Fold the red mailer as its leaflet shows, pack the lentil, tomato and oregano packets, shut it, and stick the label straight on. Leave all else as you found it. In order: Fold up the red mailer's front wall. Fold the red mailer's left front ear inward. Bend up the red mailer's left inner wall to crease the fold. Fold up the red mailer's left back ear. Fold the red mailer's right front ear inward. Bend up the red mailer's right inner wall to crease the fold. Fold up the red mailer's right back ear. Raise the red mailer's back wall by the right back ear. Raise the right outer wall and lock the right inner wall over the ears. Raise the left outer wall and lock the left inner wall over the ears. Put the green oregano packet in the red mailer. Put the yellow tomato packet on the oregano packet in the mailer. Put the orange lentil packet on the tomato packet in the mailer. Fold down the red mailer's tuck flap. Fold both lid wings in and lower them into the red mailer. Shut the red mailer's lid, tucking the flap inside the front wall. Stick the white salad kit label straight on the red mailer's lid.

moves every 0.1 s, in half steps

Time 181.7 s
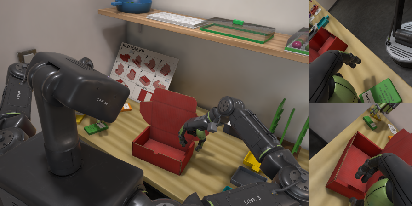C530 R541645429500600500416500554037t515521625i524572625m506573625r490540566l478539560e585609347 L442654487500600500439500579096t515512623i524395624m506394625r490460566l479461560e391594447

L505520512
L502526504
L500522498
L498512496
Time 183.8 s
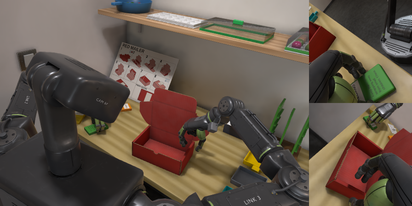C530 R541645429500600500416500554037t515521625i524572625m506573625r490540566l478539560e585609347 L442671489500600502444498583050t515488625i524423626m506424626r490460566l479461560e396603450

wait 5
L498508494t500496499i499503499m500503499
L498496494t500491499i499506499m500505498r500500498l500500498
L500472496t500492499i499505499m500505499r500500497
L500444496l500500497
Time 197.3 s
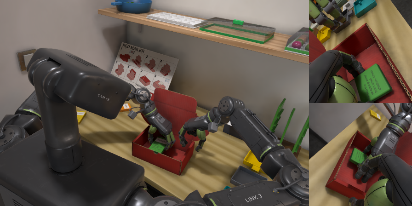C530 R541645429499600500416499554037t515521625i524572625m506573625r490540566l478539560e585608347 L515666451500600500410500544053t515491624i523423625m506423625r490458556l478458551e427588449

L498530500
L498520500t499486499i500506500m500508499r500499500
L496512500
L498506500
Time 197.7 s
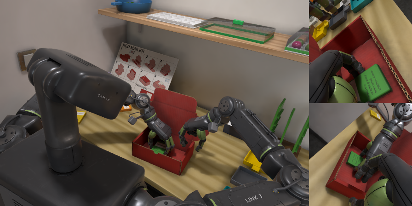C530 R541645429499600500416499554037t515521625i524572625m506573625r490540566l478539560e585608347 L515671451500600500410500544053t514491624i523423626m506423625r490457556l478458551e428591449

L498502498
hold
hold
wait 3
L496498500
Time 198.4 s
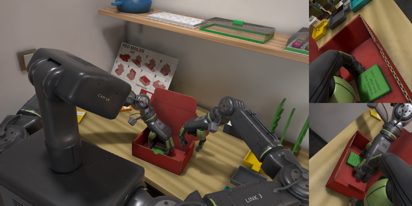C530 R541645429499600500416499554037t515521625i524572625m506573625r490540566l478539560e585608347 L515672451500600500410500544053t514491624i523423626m506423626r490457556l478458551e428592449

L494498502
Lt501486499m500509498
hold
L498498498
Lt501490500i500504500m500506499
Lt500496500i500501500m500502500
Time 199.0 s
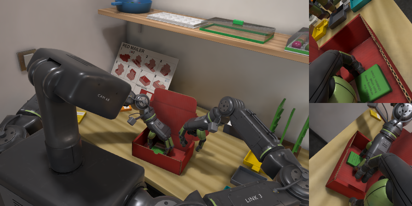C530 R541645429499600500416499554037t515521625i524572625m506573625r490540566l478539560e585608347 L515672452500600500410500544053t515491624i524423626m506423626r490457556l478458551e428592449

Lt500501500i500499500m500499500
L498498498t500503500i500497500m500497500
Lt500505500i500495500m500495500
Lt500516499i500481499m500479499r500502503l501502502
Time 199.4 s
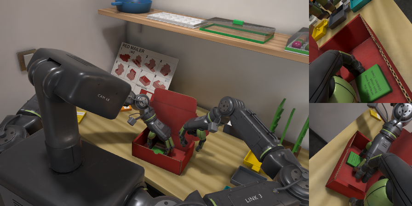C530 R541645429499600500416499554037t515521625i524572625m506573625r490540566l478539560e585608347 L515672452500600500410500544061t515496624i524419626m506419626r490457556l478458551e428592449

Lt500519498i500476499m500472499r500503504l501503503
Lm500478499r500502506l501502506
Lt501506499l500501505
Li500496499
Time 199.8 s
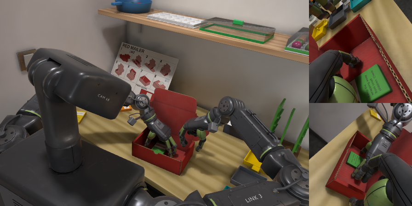C530 R541645429499600500416499554037t515521625i524572625m506573625r490540566l478539560e585608347 L515672452500600500410500544096t515513623i524396625m507394625r490460562l479461557e428592449

Lr500500502l500500502
Lr500500502l500500502
Lr500500502
Lr500500502
Ll501500501
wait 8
L498486498
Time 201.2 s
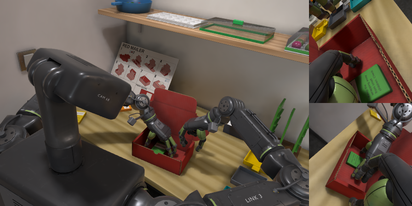C530 R541645429499600500416499554037t515521625i524572625m506573625r490540566l478539560e585608347 L515672452500600500410500544096t515512623i524394624m507394625r490460566l479461560e428592449

L496468498
L492446497
L486432495
L478424494
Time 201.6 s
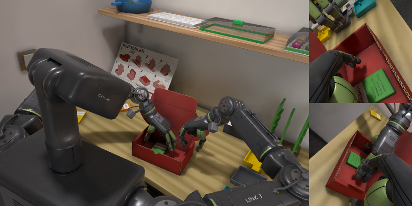C530 R541645429499600500416499554037t515521625i524572625m506573625r490540566l478539560e585608347 L514662451500600500410500544096t515512623i524394624m507394625r490460566l479461560e425585448

L470424498
L451442514498496500500
L429466531498494500500
L414488545500492500500
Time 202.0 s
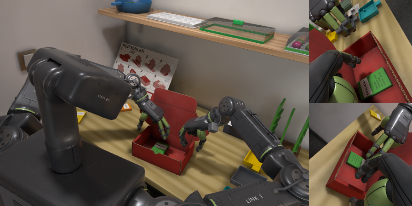C530 R542645429499600500416499554037t515521625i524572625m506573625r490540566l478539560e585608347 L504650454500600500409500541096t515512623i524394624m507394625r490460566l479461560e414579447

L406498553500492500500
L403502555500492502500e424526498
L403500557500492500500
L405502557500490500500
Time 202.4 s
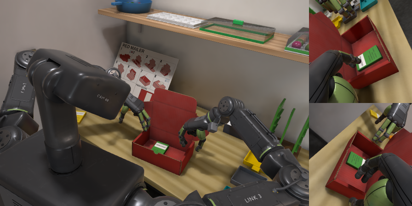C530 R541645429499600500416499554037t515521625i524572625m506573625r490540566l478539560e585608347 L484650467501600500407501536096t515512623i524394624m507394625r490460566l479461560e396583446

L405502555500490502500e437532491
L405500555500490502500e443534490
L403502555500490502500
L405502555500492500500
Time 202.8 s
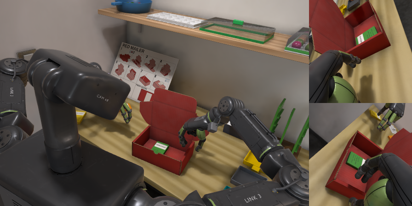C530 R541645429500600500416500554037t515521625i524572625m506573625r490540566l478539560e585608347 L463651480500600500404500528096t515512623i524394624m506394625r490460566l479461560e383590443

L405500555500492500500
L406500553500492502500
L408500553502490502500
L407500555502490502500
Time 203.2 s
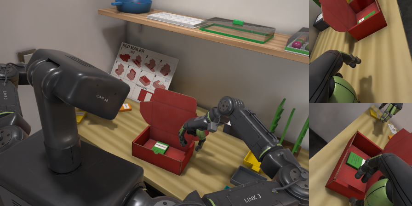C530 R541645429500600500416500554037t515521625i524572625m506573625r490540566l478539560e585608347 L443651492501600500402501522096t515512623i524394624m506394625r490460566l479461560e376594441

L405500555500492502500
L408500553500492500500
L410502553500490500500
L420508546500492502500
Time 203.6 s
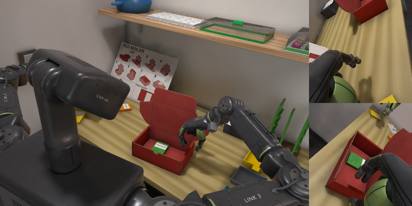C530 R541645429500600500416500554037t515521625i524572625m506573625r490540566l478539560e585608347 L423652505501600500401501515096t515512623i524394624m506394625r490460566l479461560e376597442

L435520535502494502500
L462538521
L485550507
L498544500e515516511
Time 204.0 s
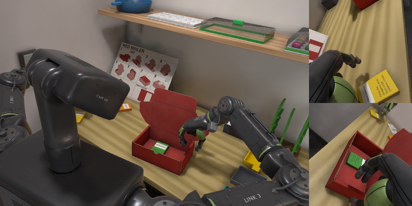C530 R541645429500600500416500554037t515521625i524572625m506573625r490540566l478539560e585608347 L414660511501600500401501513096t515512623i524394624m506394625r490460566l479461560e380603444

L500530498
L502514496
hold
hold
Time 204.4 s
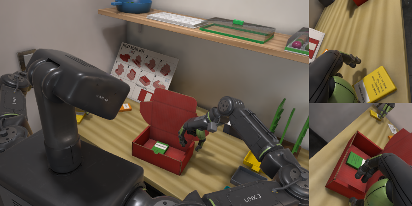C530 R541645429500600500416500554037t515521625i524572625m506573625r490540566l478539560e585608347 L414665511501600500401501513096t515512623i524394624m506394625r490460566l479461560e381604445

hold
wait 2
L504496494
hold
hold
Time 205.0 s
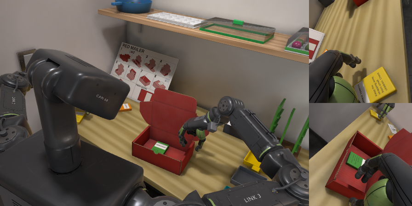C530 R541645429500600500416500554037t515521625i524572625m506573625r490540566l478539560e585608347 L414665511500600500401500513096t515512623i524394624m506394625r490460566l479461560e380603445

hold
L500502498t500483501i500512501m500512500
L500508496
L502518496t500485501i500513500m500512500
L502526496t500487500i500511500m500512500
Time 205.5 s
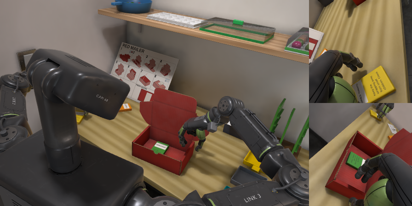C530 R541645429500600500416500554037t515521625i524572625m506573625r490540566l478539560e585608347 L414667511501600500401501513075t515496624i524407625m506405625r490460566l479461560e381605445

L502526498t500485500i500513500m500512500
L500522496t500486500i500513500m500512500
L502512496500500500500t500489500i500512500m500512500
L500506496t500501500i500501500m499500500
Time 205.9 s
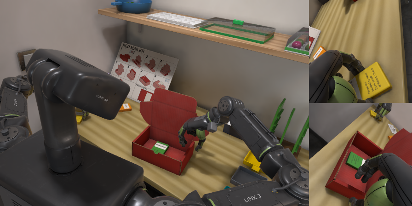C530 R541645429500600500416500554037t515521625i524572625m506573625r490540566l478539560e585608347 L414672511501600500401501512053t515486625i524418625m506418625r490460566l479461560e382607445

L500504496t500495500i500501500m500500499r500500499l500500499
Lt501489498i499503499m500501499r500500497l500500497
Lt501486498i499505499m500505499l501500497
Li499506500r500500497
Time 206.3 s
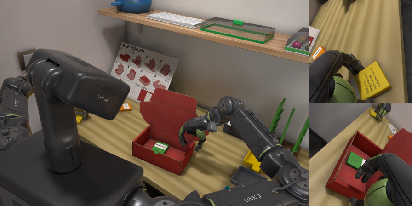C530 R541645429500600500416500554037t515521625i524572625m506573625r490540566l478539560e585608347 L414673511501600500401501512053t515485624i524417625m506417625r490460563l479461557e382607445

Lt501487499i499508500m500507500r500500497l501499497
hold
Lr500500497
Lt501487498m500505499r500499497l500500498
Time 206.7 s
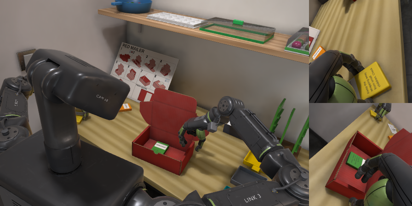C530 R541645429500600500416500554037t515521625i524572625m506573625r490540566l478539560e585608347 L414673511501600500401501512052t515485624i523418625m506418625r490460560l479460555e382607445

hold
Lr500499497l500500498
hold
hold
Lr499499499l500499499
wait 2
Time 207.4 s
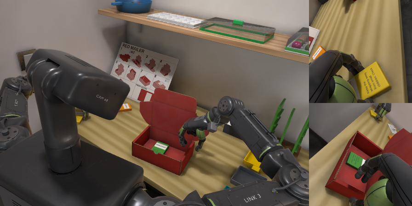C530 R541645429500600500416500554037t515521625i524572625m506573625r490540566l478539560e585608347 L414673511501600500401501512052t515485624i523418625m506418625r490458556l478459552e382607445

L500488498
L500476498
L500454496
L502434494
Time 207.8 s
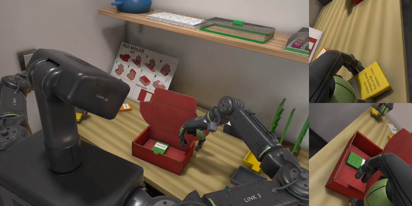C530 R541645429500600500416500554037t515521625i524572625m506573625r490540566l478539560e585608347 L414666511500600500401500512052t515485624i523418625m506418625r490458556l478459551e381605445

R500498496 L504414494
L509406493
L530422480500502500500
L555448466500506500500
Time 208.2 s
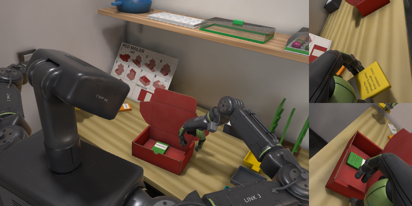C530 R541645429500600500416500554037t515521625i524572625m506573625r490540566l478539560e585608347 L418650508500600500401500514052t515485624i523418625m506418625r490458556l478459551e378597443

L576472452500508500500
L589486443500508500500e489478489
L595494439500508500500e498480496
L597496439500508498500e506486500
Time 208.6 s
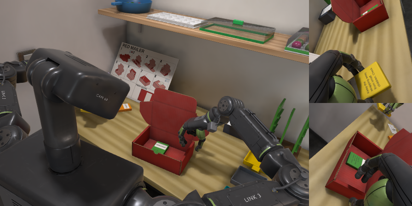C530 R541645429500600500416500554037t515521625i524572625m506573625r490540566l478539560e585608347 L437647496500600500402500520052t515485624i523418625m506418625r490458556l478459551e375593440

L597496439500510498500e516486505
L595494439500510500500
L595492441500508500500
L595494439500508498500
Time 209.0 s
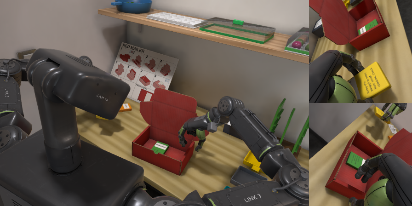C530 R541645429500600500416500554037t515521625i524572625m506573625r490540566l478539560e585608347 L457647483499600500403499526052t515485624i523418625m506418625r490458556l478459551e380589442

L595496439500510498500
L595496441500510498500
L595494441500508498500
L595494441500508500500
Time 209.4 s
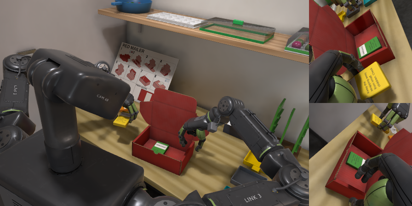C530 R541645429500600500416500554037t515521625i524572625m506573625r490540566l478539560e585608347 L475647472500600500405500532052t515485624i523418625m506418625r490458556l478459551e390586445

L595494439500510500500e569480513
L593496439500510498500e573482512
L593494441500508498500e576484508
L593496443500508498500
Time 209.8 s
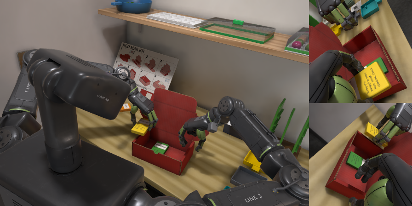C530 R541645429500600500416500554037t515521625i524572625m506573625r490540566l478539560e585608347 L498646458500600500408500539052t515485624i523418625m506418625r490458556l478459551e405582447

L586500447500508498500
L576510454500508500500
L552530474
L531548494500502498500
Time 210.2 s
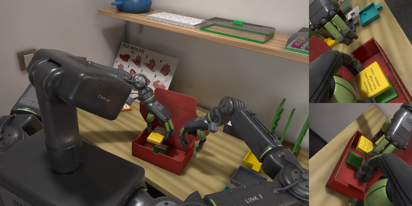C530 R542645429499600500416499554037t515521625i524572625m506573625r490540566l478539560e585608347 L513651450499600500410499543052t515485624i523418625m506418625r490458556l478459551e420582447

L513558507
L503560510
L499552508
L498542500
